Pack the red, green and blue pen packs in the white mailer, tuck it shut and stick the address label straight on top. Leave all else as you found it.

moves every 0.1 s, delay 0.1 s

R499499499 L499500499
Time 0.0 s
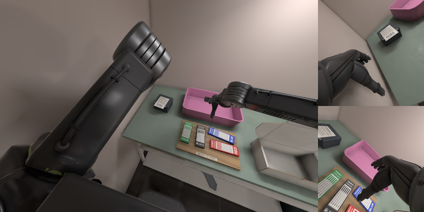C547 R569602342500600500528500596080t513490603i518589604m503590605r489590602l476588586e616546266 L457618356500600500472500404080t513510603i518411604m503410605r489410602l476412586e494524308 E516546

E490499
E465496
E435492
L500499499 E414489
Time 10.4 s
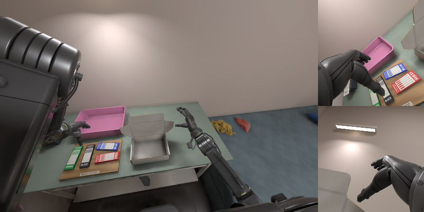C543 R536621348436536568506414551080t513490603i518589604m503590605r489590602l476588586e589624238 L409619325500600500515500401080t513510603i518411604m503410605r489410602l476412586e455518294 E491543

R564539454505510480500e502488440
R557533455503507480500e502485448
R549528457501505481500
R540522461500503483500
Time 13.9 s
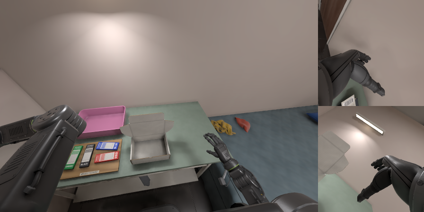C543 R568638323463553576476415547080t513490603i518589604m503590605r489590602l476588586e592613209 L308601312420521557554483582080t513510603i518411604m503410605r489410602l476412586e427572299 E491543

L500535571392561528500
L513555556401555525500
L520565538414548522500e486541472
L521563521429540517500
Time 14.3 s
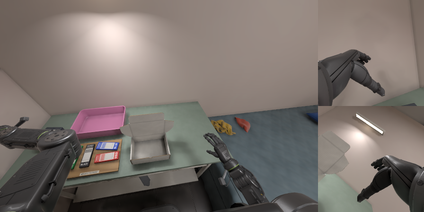C543 R568638323463553576476415547080t513490603i518589604m503590605r489590602l476588586e592613209 L310619333445572543577563492080t513510603i518411604m503410605r489410602l476412586e422590290 E491543

L517553508447531513500
L512537501465521508500
L507520499482511504500
hold
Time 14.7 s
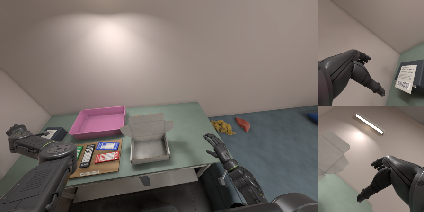C543 R568639323463553576477415547080t513490603i518589604m503590605r489590602l476588586e592614209 L315635334445582519560554441080t513510603i518411604m503410605r489410602l476412586e419597284 E491543

hold
L501499499500501500500
hold
hold
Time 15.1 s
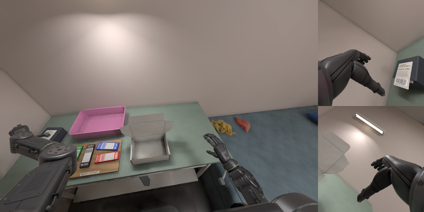C543 R568639323463553576477415547080t513490603i518589604m503590605r489590602l476588586e591614209 L315635335445582518559553439080t513510603i518411604m503410605r489410602l476412586e419597284 E491543

Le499504497
Le498511490
Le496518483
Le493520478
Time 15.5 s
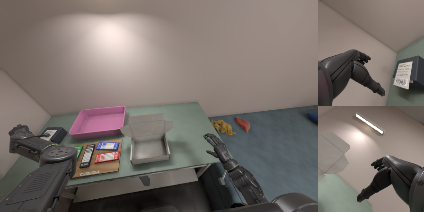C543 R568639323463553576477415547080t513490603i518589604m503590605r489590602l476588586e591614209 L315635334445582518559553439080t513510603i518411604m503410605r489410602l476412586e419600281 E491543

Le491520476
Le488518474
Le486516473
L504501499t500497501i500504501m500504500r500504500l500503502e488515473
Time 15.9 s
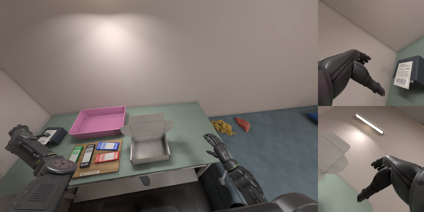C543 R568639323463553576477415547080t513490603i518589604m503590605r489590602l476588586e592614209 L315635334445582518559553439080t513510603i518411604m503410605r489410602l476412586e415607273 E491543

L516505497499503498500t500495501m500505500r500505500e499519476
L530509496497506496500i500505501m500505500r500505500l500503502e511523478
L545513494496509494500t500494500i500506500m500505500r500505500l500504502
L555516493495510492500t500496500i500504500m500501500r500505500l500504502
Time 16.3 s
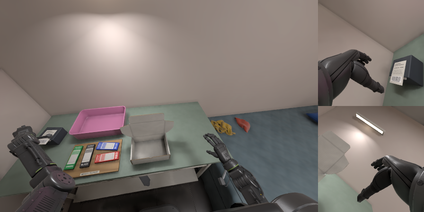C543 R568639323463553576476415547080t513490603i518589604m503590605r489590602l476588586e592614209 L324638334449584518557549434075t513505604i518418606m503416605r490416602l476416588e418614265 E491543

L560518492494511491500t500485502i500507501m500504500
L561519492493512491500t500499500i500501500l500501500e520525466
L561519491493512491500t500486500i500507500m500504500e512522459
L561520491493512491500t500506499i500497499m500501500e505518455
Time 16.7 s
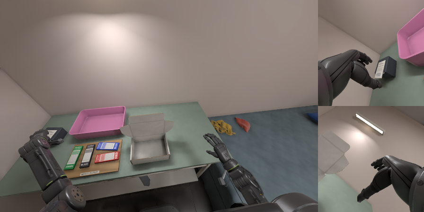C543 R568639323463553576477415547080t513490603i518589604m503590605r489590602l476588586e591614209 L345645331460590517552537423061t513496605i518423606m503420605r490420602l476419589e426624253 E491543

L562520491493512490500t500506499l501501501e507514461
L562520492493513490500i500496500e504510464
L562520492493513490500i500499500e506508469
L561519492494512490500t500501500l500499500e505506472
